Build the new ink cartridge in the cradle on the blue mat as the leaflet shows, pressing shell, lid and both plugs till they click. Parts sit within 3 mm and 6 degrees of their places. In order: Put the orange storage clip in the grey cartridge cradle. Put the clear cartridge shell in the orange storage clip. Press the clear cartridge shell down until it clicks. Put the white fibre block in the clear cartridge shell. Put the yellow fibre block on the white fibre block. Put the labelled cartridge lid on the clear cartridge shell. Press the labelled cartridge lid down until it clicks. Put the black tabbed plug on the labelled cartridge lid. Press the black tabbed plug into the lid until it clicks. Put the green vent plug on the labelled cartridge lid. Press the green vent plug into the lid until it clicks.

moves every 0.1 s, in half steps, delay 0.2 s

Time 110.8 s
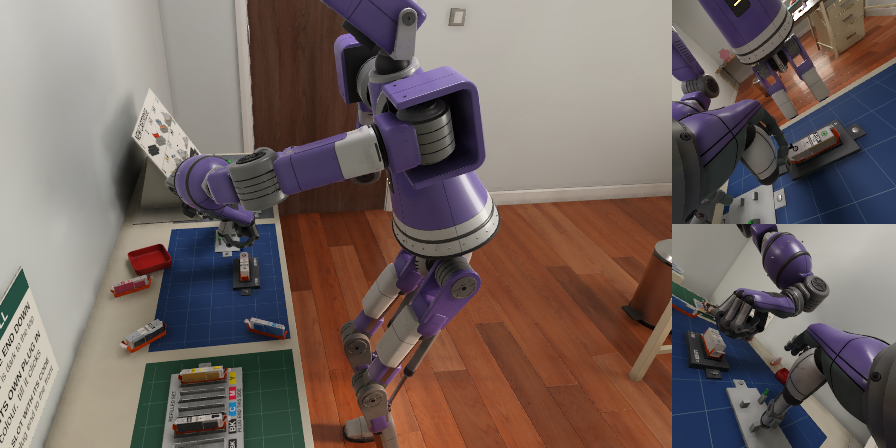C532 R430672539468577444462436433096t515488623i521606624m504606625r487607622e525652589 L447677513505600501402506480000t517461606i520449608m506456566r490458558e467604464

Lt501497499i501503499
L500500500m500500501r500501501
Lm500500502
Li500503498
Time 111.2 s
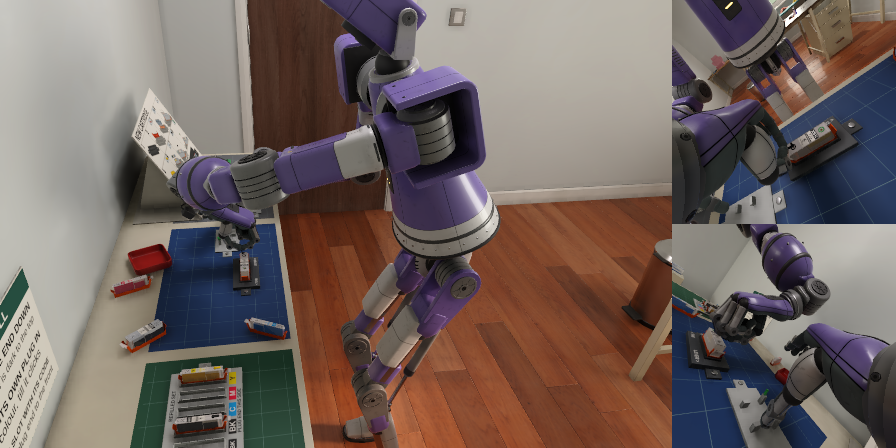C532 R430672539468577444462436433096t515488623i521606624m504606625r487607622e525652589 L447678513505600501402505483000t517461607i520449608m506456566r490458559e467605465

L499502504r500500501e505510505
L499506504e507514507
L499508504e505514507
L500510502i500502498e503514507
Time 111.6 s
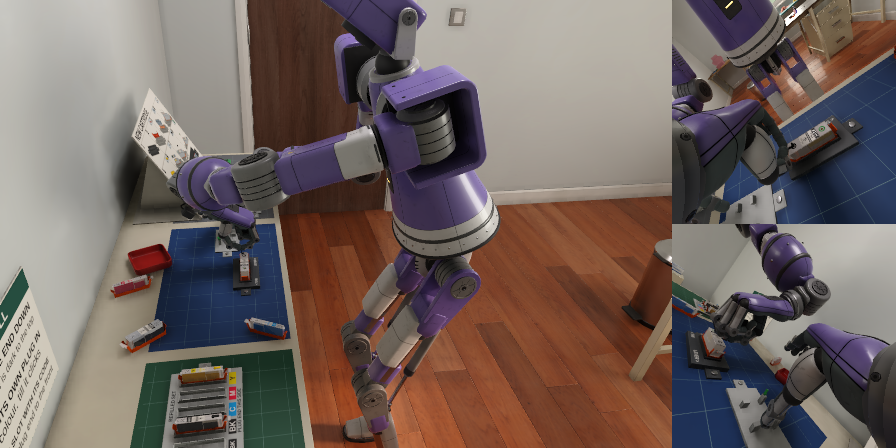C532 R430672539468577444462436433096t515488623i521606624m504606625r487607622e525652589 L447679513505600501402505483000t517461607i519450608m506456567r490458560e468606466

L500508502e505514505
L500506500e505512505
L500504500e504510503
L500504500e502508500
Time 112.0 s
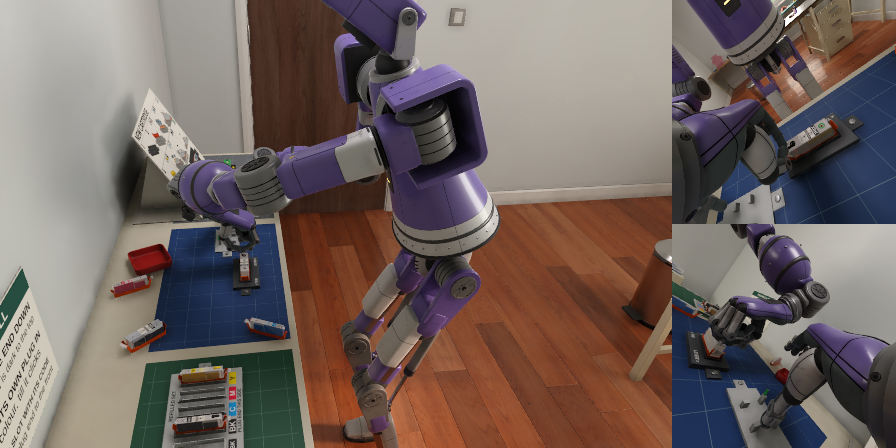C532 R430672539468577445462436433096t515488623i521606624m504606625r487607622e525652589 L447680514505600501402505483000t517460607i519449608m506456567r490458560e469609467

hold
Lt501497498
Lt501496498i501503498
Lm500500499r500500499
L500498500
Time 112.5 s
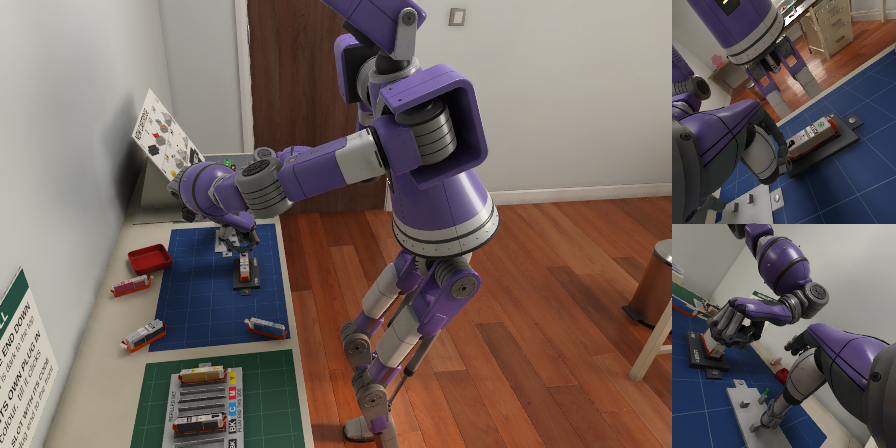C532 R430672539468577444462436433096t515488623i521606624m504606625r487607622e525652589 L447681514505600501402505483000t517460606i519449608m506456567r490458560e469610467

L500488500t500502500i499497500m500501501r500501501
L500482500500498500500t500509500i499489500m500501505r500501505
L500484498500490500500t500513500i498485500m500500506r500501506
L500490498500480500500i498487500m500499504r500501505
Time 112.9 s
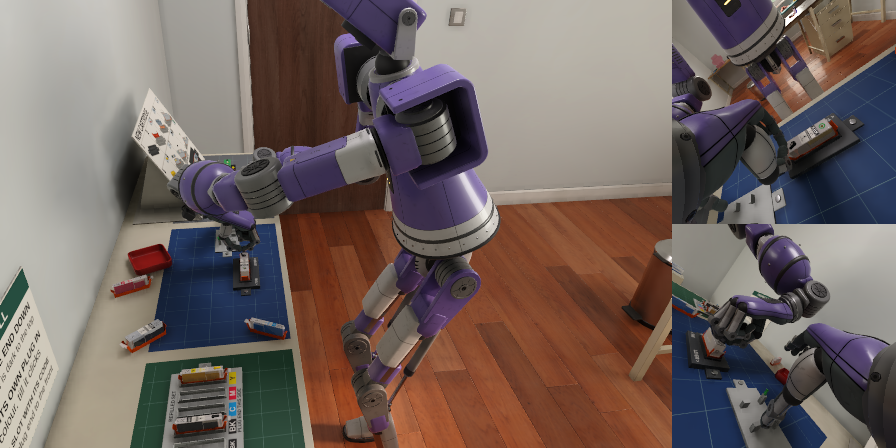C532 R430672539468577444462436433096t515488623i521606624m504606625r487607622e525652589 L447679514505600501402505482000t517464606i519443607m506457570r490459562e469609466

L498494498500468500500m500500503
L500498498500458500500r500500501
L500500498500450500500
L501502496500446498500m500500501e515508438
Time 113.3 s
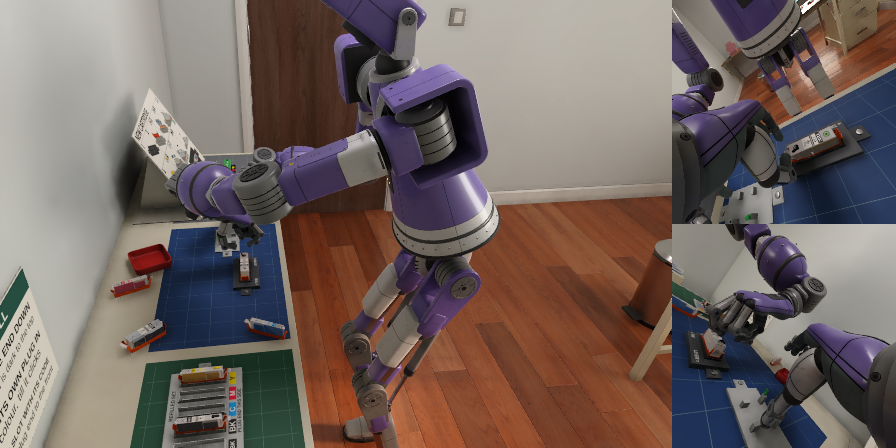C532 R430672539468577444462436433096t515488623i521606624m504606625r487607622e525652589 L446677513504600502408505461013t517473606i517433608m506457573r490460566e470610458

L501500496502442500500
L501500496502440500500
L501500496502442500500
L500502498500444500500
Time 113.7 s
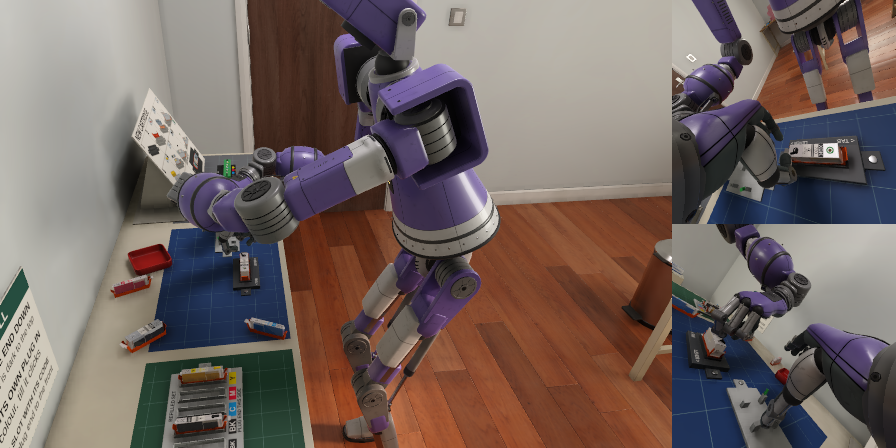C532 R430672539468577444462436433096t515488623i521606624m504606625r487607622e525652589 L447678513503600504432505427013t518473606i517433608m506457574r490460566e473612445

L500500498500442500500e526500446
L500500498500442498500
L501500496502442500500
L501502496502442500500
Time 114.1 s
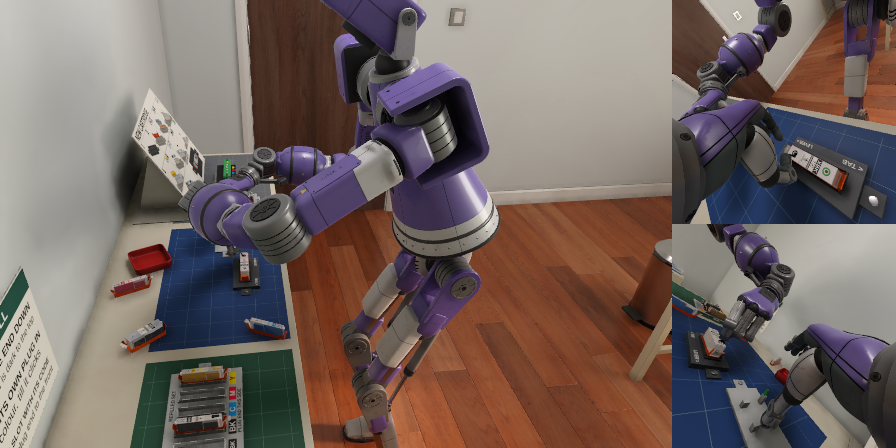C532 R430672539468577444462436433096t515488623i521606624m504606625r487607622e525652589 L446677512502600504467505406013t518473606i517433608m506457574r490460566e479613433

L501500496500442500500
L500500498500442500500e516488466
L500500498500442500500
L500500498500446500500
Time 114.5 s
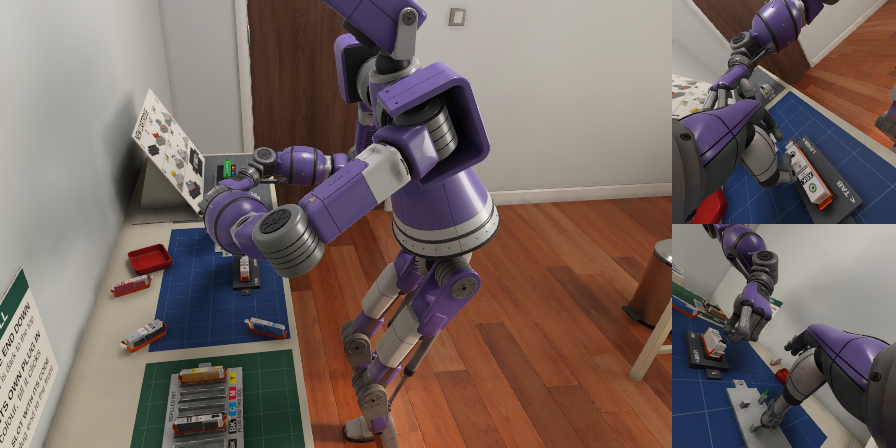C532 R430673539468577444462436434096t515488623i521606624m504606625r487607622e525652589 L446678512499600505509505401013t518473606i517433608m506457574r490460566e484612425

L502500498500452498500
L500502498500464500500
L498510498500476500500
L498512500500488500500
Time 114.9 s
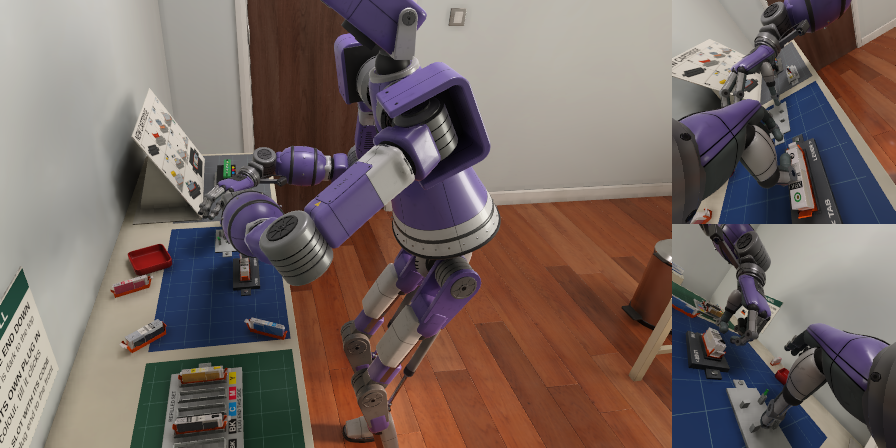C532 R430672539468577444462436433096t515488623i521606624m504606625r487607622e525652589 L447678511498600504541505409013t518473606i517433608m506457574r490460566e488614421

L500508500500496500500
hold
hold
L500504500
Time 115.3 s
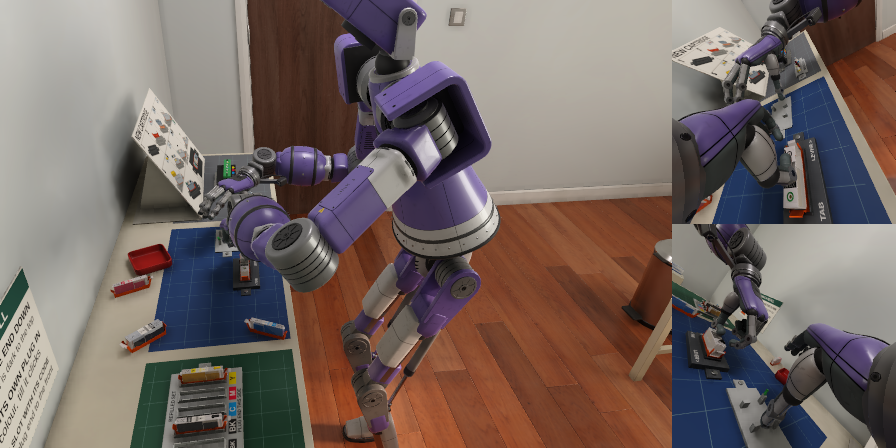C532 R430672539468577444462436433096t515488623i521606624m504606625r487607622e525652589 L447679511498600505546505412013t518473606i517433608m506457574r490460566e489616422

L500506500
L500506500
L500504500
L500504500
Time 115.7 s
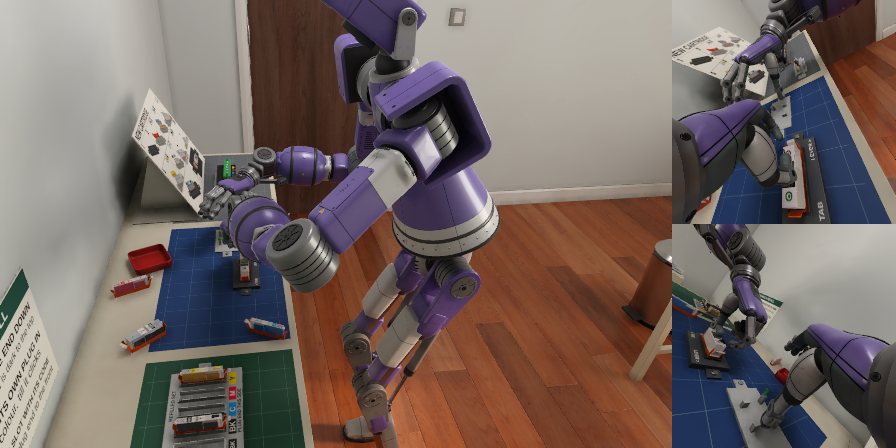C532 R430672539468577444462436433096t515488623i521606624m504606625r487607622e525652589 L447680511498600504546505411013t518473606i517433608m506457574r490460566e489617422

L500504500
hold
L500502500
hold
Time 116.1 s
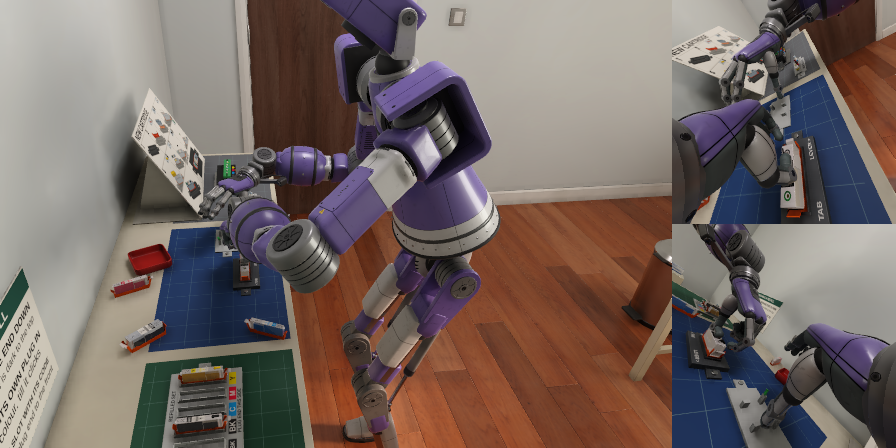C532 R430672539468577444462436433096t515488623i521606624m504606625r487607622e525652589 L447681511498600504546505411013t518473606i517433608m506457574r490460566e489617422

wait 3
L500500502
L498500502
L498500502
L498500502
hold
